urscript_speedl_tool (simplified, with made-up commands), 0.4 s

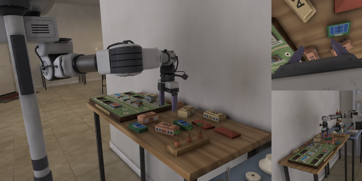R 139 280 908, 0 100 1, 40 1 -92, 93. Base. Camera 1178, -1 21 98, 100 5 0

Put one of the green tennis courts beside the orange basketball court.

speedl(in_tool([0.037, 0.189, 0.065, -0.01, 0.00, 0.09]), a=5)
rq_move(40)
set_base([0.000, 0.000, 0.000])
